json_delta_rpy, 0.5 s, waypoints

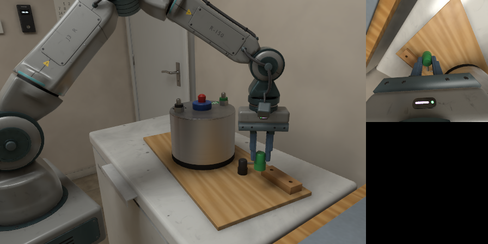R 517 -295 115, 1 0 -100, -58 82 0, 23. Camera -22 -591 416, 65 69 -33, 72 -70 -4

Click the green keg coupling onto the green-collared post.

{"arm": {"position": {"x": 43.4, "y": 70.3, "z": 85.8}, "rotation": {"roll": -0.2, "pitch": 0.0, "yaw": 40.1}, "grip": 0.00}}
